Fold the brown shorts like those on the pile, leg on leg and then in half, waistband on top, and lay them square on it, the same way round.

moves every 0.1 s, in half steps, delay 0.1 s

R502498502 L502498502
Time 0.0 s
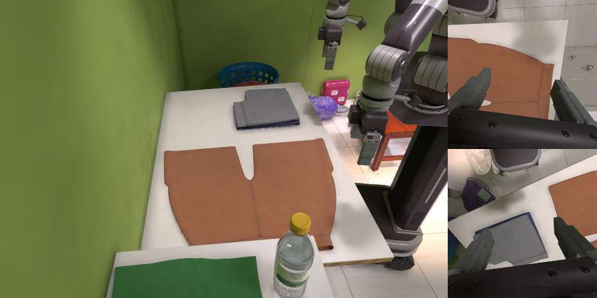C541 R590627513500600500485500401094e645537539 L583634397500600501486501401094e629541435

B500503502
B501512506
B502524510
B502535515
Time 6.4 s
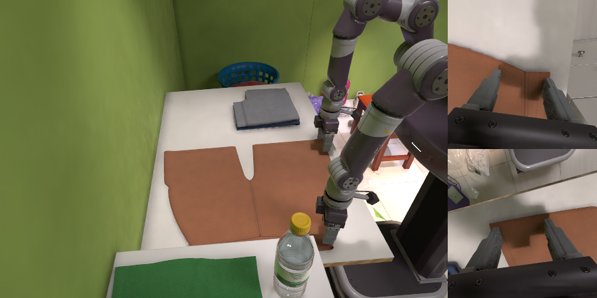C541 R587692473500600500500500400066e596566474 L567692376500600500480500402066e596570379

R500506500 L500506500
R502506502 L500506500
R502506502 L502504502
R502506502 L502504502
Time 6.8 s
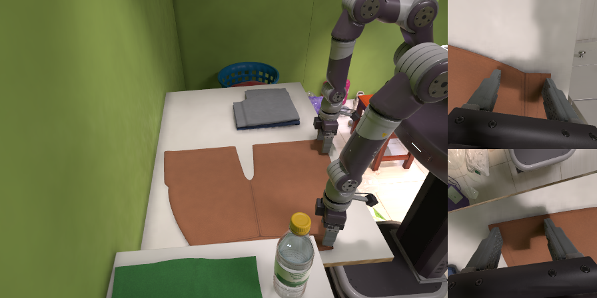C541 R587694473500600500500500400066e595567474 L567694376500600500480500402066e595572379

R500506502 L502506500
R500506500 L502506500
R502506500 L502506500
R502506502 L502506500
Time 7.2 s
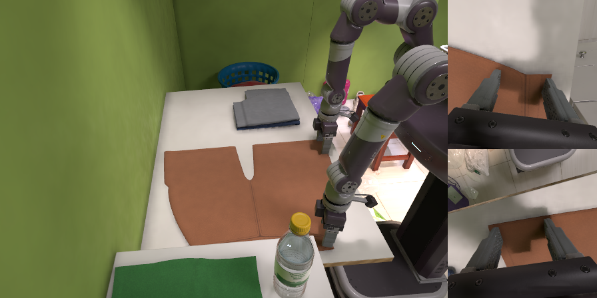C541 R587695473500600500500500400066e594569474 L567695376500600500480500402066e594573379

R500506502 L502506500
R500506502 L500506502
R502498500 L502498500
L502496500
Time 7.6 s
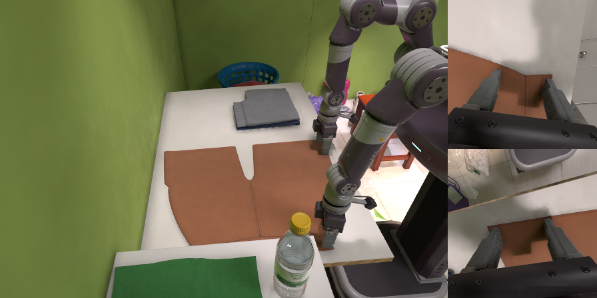C541 R587696473500600500500500400066e594569474 L567696376500600500481500402066e594574379

hold
hold
hold
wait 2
R502502500
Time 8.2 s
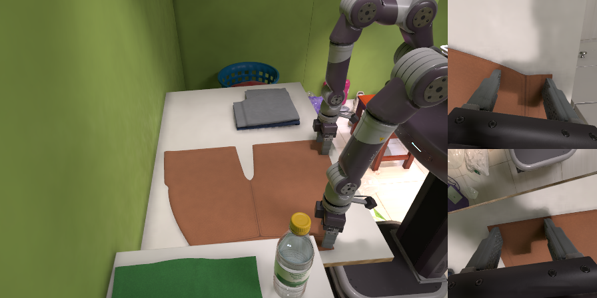C541 R587696473500600500500500400066e594569474 L567696376500600500480500402066e594574379

L502502500
L500504500
L500504500
R502502500 L502504502500500498500
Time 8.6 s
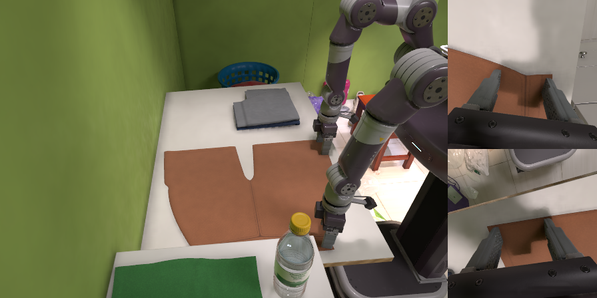C541 R587696473500600500500500400066e594570474 L567697376500600500481500402065e594574379

R502504500
hold
R502502500500500498493 L502504500502500500494
R502502498 L502504502
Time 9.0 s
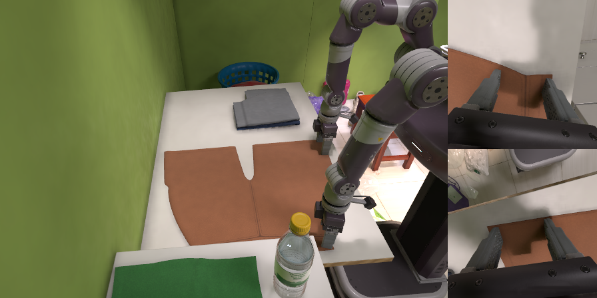C541 R587696473500600500500500400062e594570474 L567697376500600500481500402060e593574379

R500502496500500500491 L502504506500500500494
R502502494 L504504508
R502502494500500500496 L506504508502500500494
R502502494 L506504508
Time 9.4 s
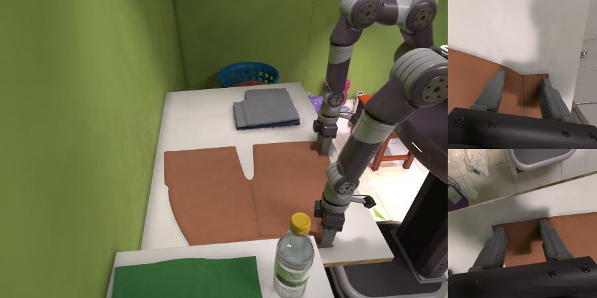C541 R587696472500600500500500400049e594570473 L567697377500600500481500402048e593574380

R502502494500500500494 L504504508500500498494
R502502494 L504502508
R502502494500500500494 L506504508502500500495
R500502494 L506504508
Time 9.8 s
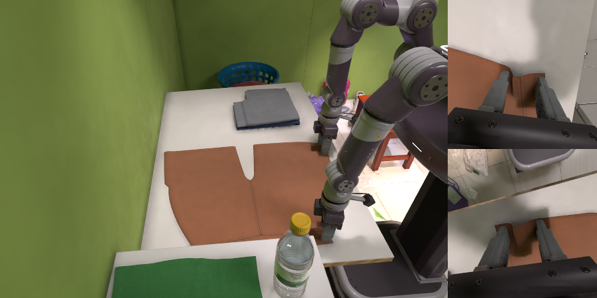C541 R587696471500600500499500400037e594570472 L568697379500600500481500402038e594574381

R500502494500500498495 L506504506500500500494
R502502494 L504504508
R502502494500500500494 L504502508502500498494
R500502494 L504504508
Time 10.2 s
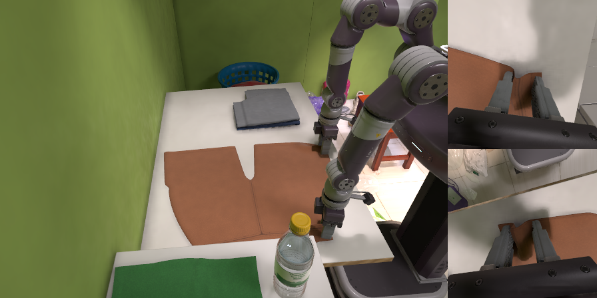C541 R587696470500600500499500400027e594570471 L568697380500600500481500402026e594574382

R500502494500500500494 L504504506500500500494
R500502492 L506504508
R500502494500498500494 L506504508502500498494
R502502494 L506504508502500498500
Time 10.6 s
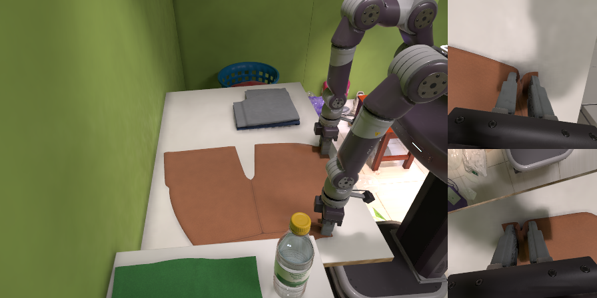C541 R587696468500600500500500400016e594570470 L568697382500600500481500402016e594574383

R502502492500500500494 L504504506500500500494
R500502492 L504504506
R500502494500500500495 L504504508500500500495
R500502494 L506504508
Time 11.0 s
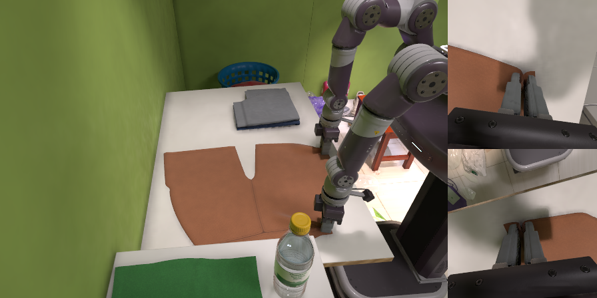C541 R587696467500600500499500400005e594570468 L568697383500600499481499402009e594574384

R500502494 L506502508
L504504506
R502502496 L504504504
hold
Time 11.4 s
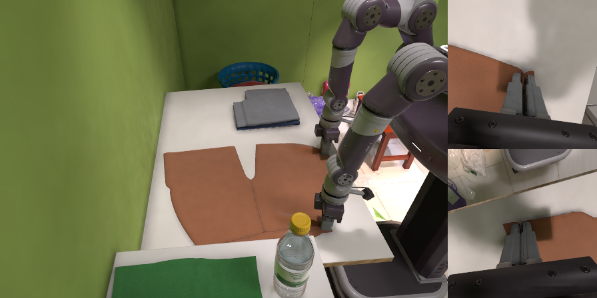C541 R587696466500600500499500400005e594570467 L569697384500600499481499402009e594574385

hold
R500502500
hold
hold
R500504500
hold
R500502500
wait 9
R500504500
hold
L502506502
R500502500
L504504502
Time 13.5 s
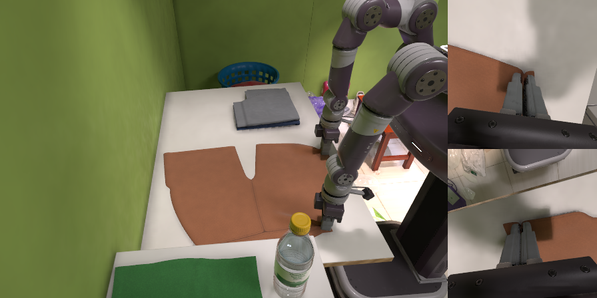C541 R587696466500600500499500400005e594570467 L569697384500600499481499402009e594574385

hold
L502504500
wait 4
R500504500
hold
hold
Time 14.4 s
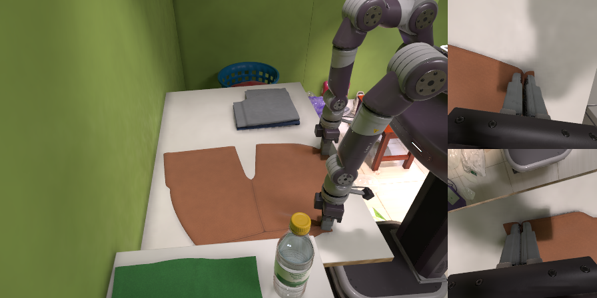C541 R587696466500600500499500400005e594570467 L569697384500600499481499402009e594574385

R500502500
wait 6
R502504500
hold
hold
R500502500
hold
hold
hold
hold
R502504500
hold
hold
R500502500
hold
hold
hold
R498496500 L502500502
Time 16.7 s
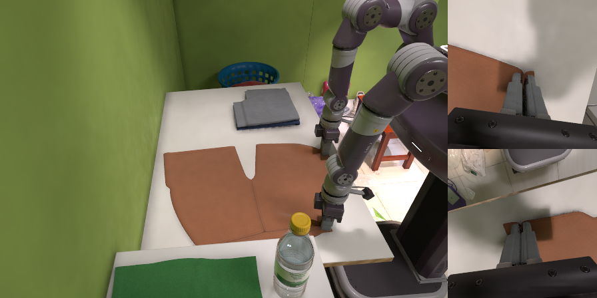C541 R587696466500600500499500400005e594570467 L569697384500600499481499402009e594574385

R496490500 L500496502502500500500
R496486500500500500495 L498490500
R496480498e496484500 L498486500e504496498
R494478498e504482500 L498484500e506492500
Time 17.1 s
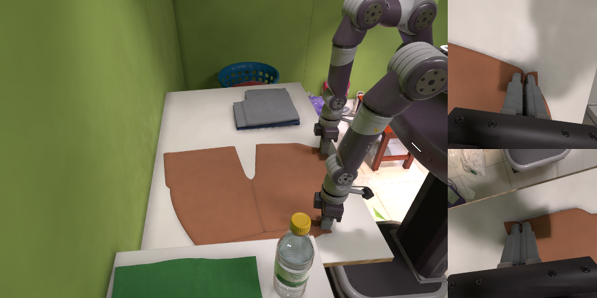C541 R586694466500600500499500400004e594567468 L568695384500600500481500402008e595572384

R490478500500500502500e514482505 L496482500500498502500e506490498
R488474499 L494480502
R486472499500498502500 L492478502502500502500
R482470499500498502500 L490478500502498502500
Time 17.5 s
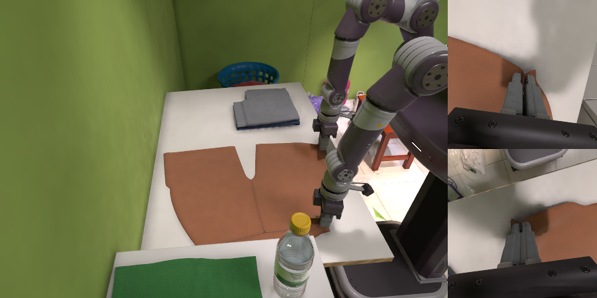C541 R583688465499600500500500400004e597562469 L567691384499600501482500402008e596569384

R480468499500500504500 L488478499500498502500
R476466499502500504500 L486476499500498504500
R472464499502498504500 L482474499
R468462496500498506500 L480474499500498504500
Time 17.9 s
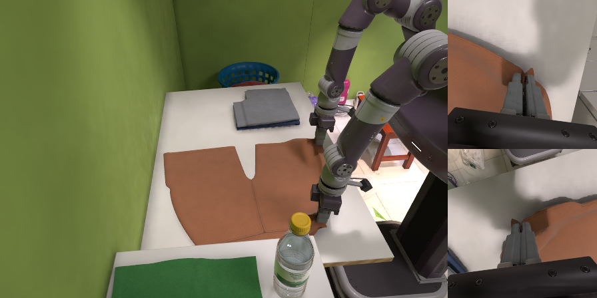C541 R578681465496600500500500400004e601557470 L563686384497600501483501401008e598566384

R466462496500500506500 L478474499500496504500
R462458498500500506500 L476472499502496504500
R460458498500498506500 L474472497502496504500
R456458496500498506500 L474472497500496504500
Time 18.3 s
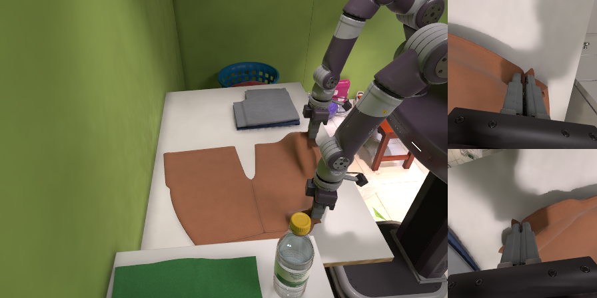C541 R569672464492600500501500400004e605552471 L558680384494600502486501401008e599564384

R454456496500498508500 L472470499500496504500
R454456498500498508500 L470470499500496506500
R454456498500498508500 L470470499500496506500
R454458496502498508500 L472470499500496504500
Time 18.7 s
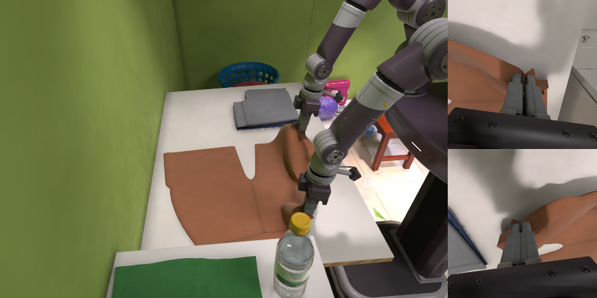C541 R559663463487599499503500400004e607549472 L551674383490600502489501401008e600561384

R454458496502498508500 L472472499500496504500
R454458498500500508500 L470472497500496506500
R456458498500500508500 L470472497502496506500
R456458496500498508500 L472472499502496504500
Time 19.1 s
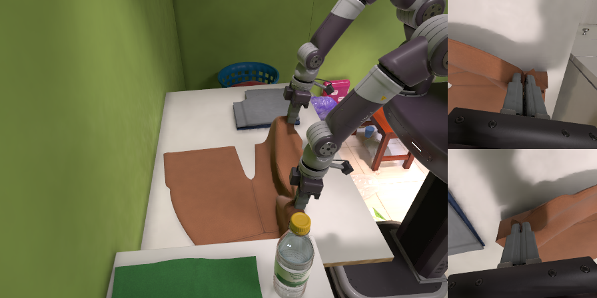C541 R548654463481598499503500400004e608548472 L544668383487599502492500400008e600560384

R456460496500498510500 L472472499500498504500
R456462498500498510500 L472474499500498506500
R456462498500498508500 L472474499500496506500
R458464498500500508500 L472474497500496504500
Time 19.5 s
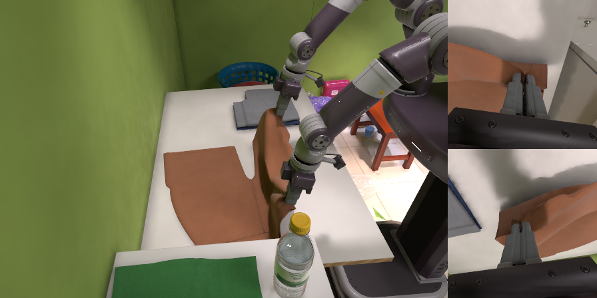C541 R538645462475597499505500400004e607547473 L538662382483599502495501400008e600560384

R460466498500500508500 L474478497500496504500
R460468498500498508500 L474478499500496504500
R462468498500498506500 L476478499500498504500
R464470498500498506500 L478480499500498504500
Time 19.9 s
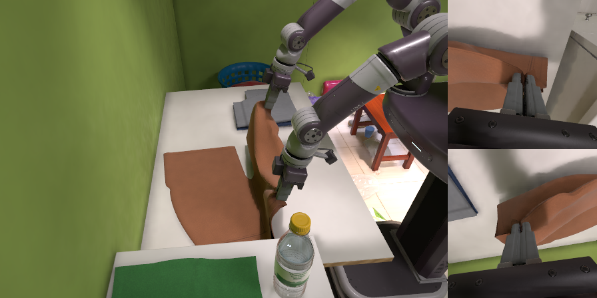C541 R529638461470596498506500400004e605548473 L531658382481598501497501400008e599560384

R466472498500500508500 L478480499500496506500
R470474499500500508500 L480482499
R472476499 L482482499500498504500
R472478497500498506500 L482484499
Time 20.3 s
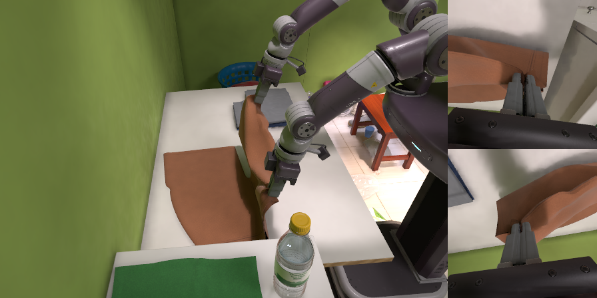C541 R521632461466594498506500400004e602549473 L526654382478598501499501400008e598561384

R476480497 L482486499500498502500
R480482499500500504500 L486488497500498502500
R484486499500500504500 L490490498
R492488500 L496492500500498502500
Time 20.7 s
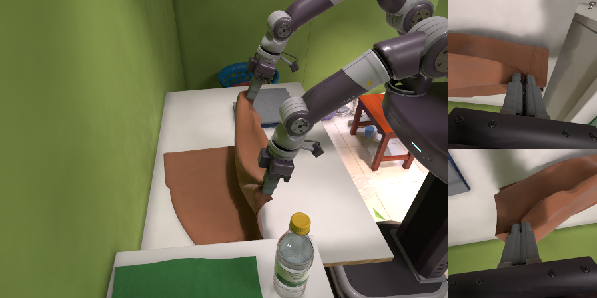C541 R516628460464593497507500400004e601551472 L522651381477597501501501400008e597562383

hold
hold
R502498500
hold
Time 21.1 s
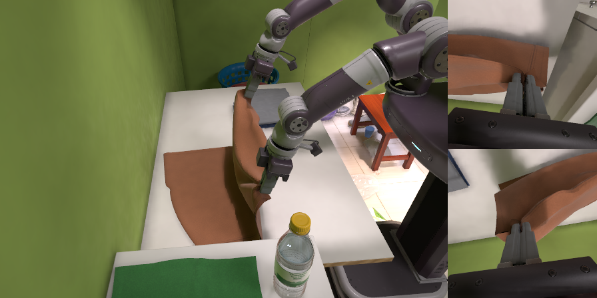C541 R515628460463593497507500400004e601551472 L522651381476597500502501400008e597561384

hold
hold
hold
hold
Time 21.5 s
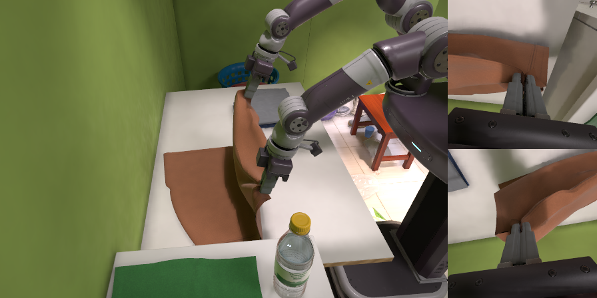C541 R515628460463593497507500400004e601551472 L522651381476597500502501400008e597561384

hold
hold
hold
hold
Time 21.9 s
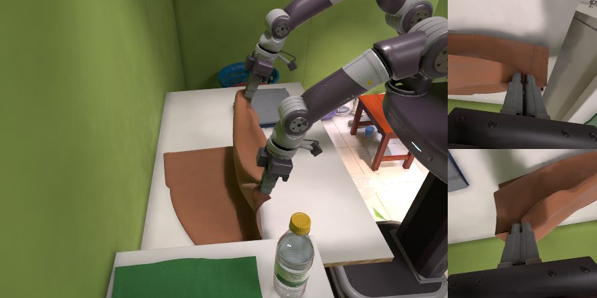C541 R515628460463593497507500400004e601551472 L522651381476597500502501400008e597561384

hold
hold
hold
hold
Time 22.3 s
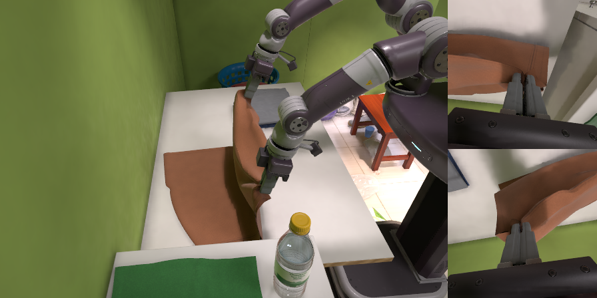C541 R515628460463593497507500400004e601551472 L522651381476597500502501400008e597561384

hold
hold
R504498502 L504498500 B501500500
R506498502 L506498500 B502500500
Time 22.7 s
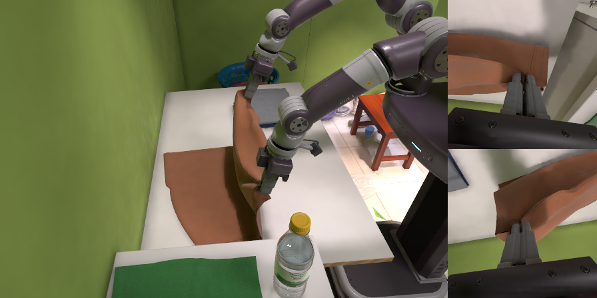C541 R515628460463593497507500400004e600551472 L522651381476597500502501400008e597561384

R508498500 L508498500 B503500500
R512498501 L510498500 B504500500
R514498501 L512498501 B505500500
R514498501 L516498503 B506500500
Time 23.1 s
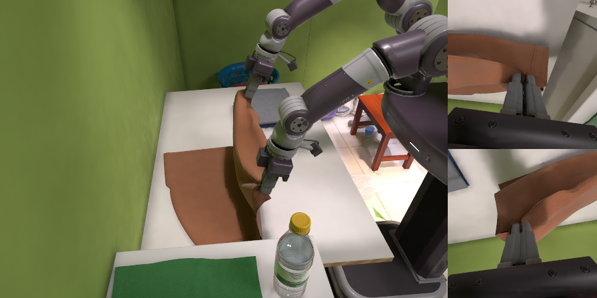C541 R515628460463593497507500400004e600549473 L522651381476597500502501400008e596560384

R516498501 L516498503 B507500500
R518498503 L518498501 B508500500
R520498503 L520498501 B509500500
R522498503 L522498501 B510500500
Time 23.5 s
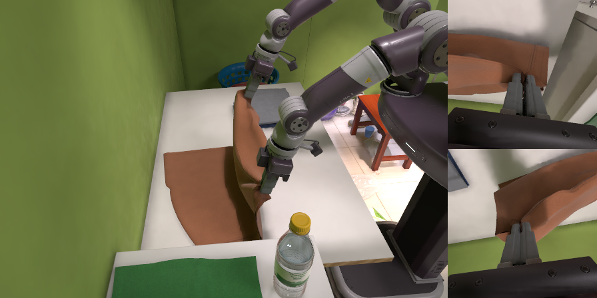C541 R515628460463593497507500400004e599548473 L522651381476597500502501400008e595558383

R522496501 L522498501 B511500500
R524496501 L524498503 B511500500
R526498501 L526498503 B511500500
R528498503 L528496501 B512500500
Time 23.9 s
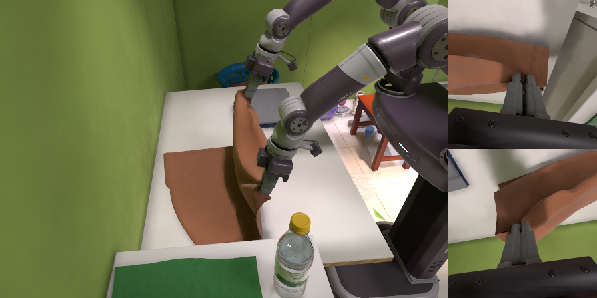C541 R515628460463593497507500400004e599545473 L522651381476597500502501400008e594555383

R528498503 L528496501 B514500500
R528498503 L528500503 B514500500
R530498501 L528500503 B514500500
R532496502 L532498502 B515500500
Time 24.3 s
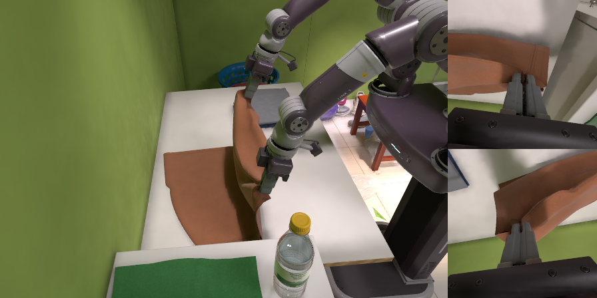C541 R515628460463593497507500400004e597543473 L522651381476597500502501400008e591552383

R534496504 L534496502 B516500500
R534498504 L534498504 B516500500
R532500502 L534498504 B516500500
R534498502 L534498502 B516500500
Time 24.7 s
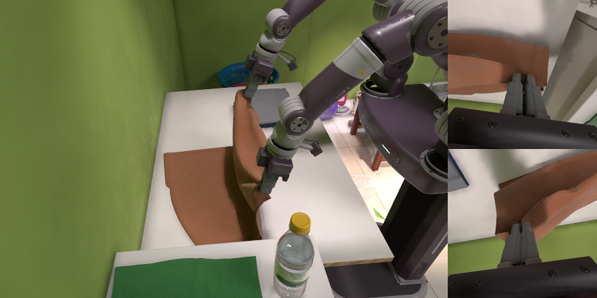C541 R515628460463593497507500400004e595540473 L522651381476597500502501400008e589549383

R536498504 L534498502 B516500500
R536498504 L536498504 B517500500
R534498502 L536498504 B517500500
R534498502 L534498502 B517500500
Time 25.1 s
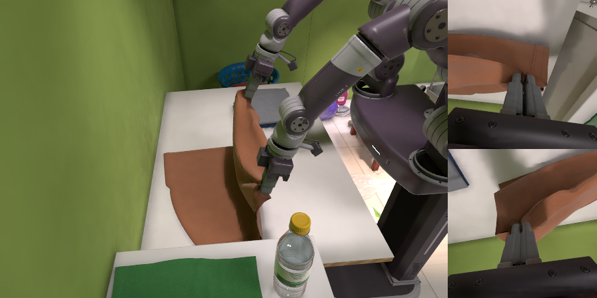C541 R515628460463593497507500400004e594538473 L522651381476597500502501400008e586547383

R536498502 L534498502 B517500500
R536498504 L536498504 B516500500
R534498504 L536498504 B516500500
R534496504 L536498502 B517500500
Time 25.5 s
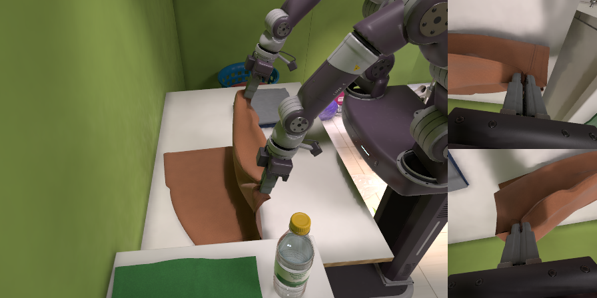C541 R515628460463593497507500400004e593536474 L522651381476597500502501400008e584544383

R534498504 L532498502 B516500500
R532500502 L532500502 B516500500
R534498502 L534498504 B516500500
R532496502 L532498504 B515500499
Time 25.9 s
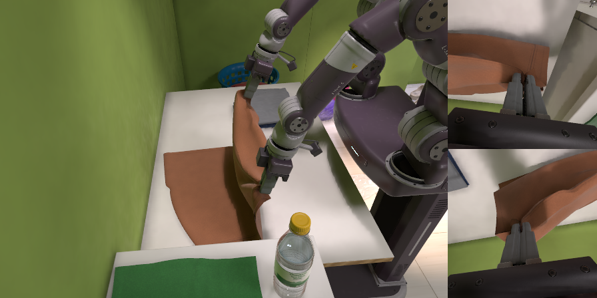C541 R514628460463593497507500400004e592535474 L522651381476597500502501400008e582542382

R530498503 L530498501 B514500500
R532498504 L530498501 B514500500
R530498501 L530498501 B514500500
R526498501 L528498503 B513500500
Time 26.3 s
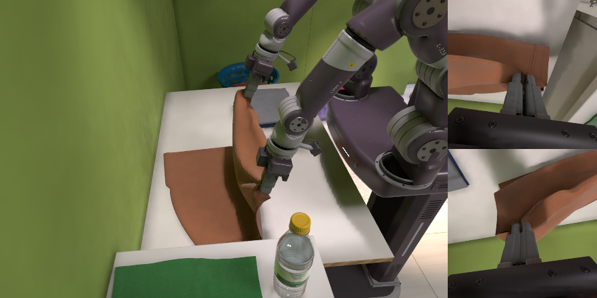C541 R515628460463593497507500400004e591534475 L522651381476597500502501400008e580541382

R526498503 L526498503 B512500500
R526498503 L526500501 B512500500
R524498501 L524498501 B511500500
R520498501 L520498501 B510500500
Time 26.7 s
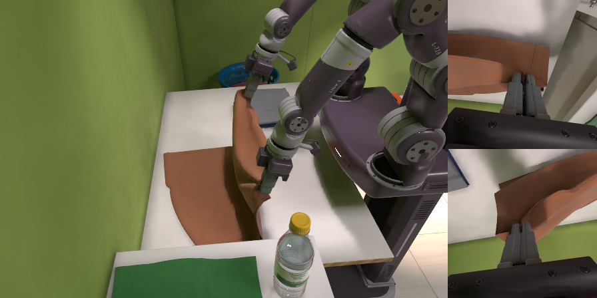C541 R514628460463593497507500400004e590534476 L522651381476597500502501400008e578540382

R520498501 L518498501 B509500500
R518498501 L518498501 B508500500
R516498501 L516498501 B508500500
R514498501 L514498503 B507500500
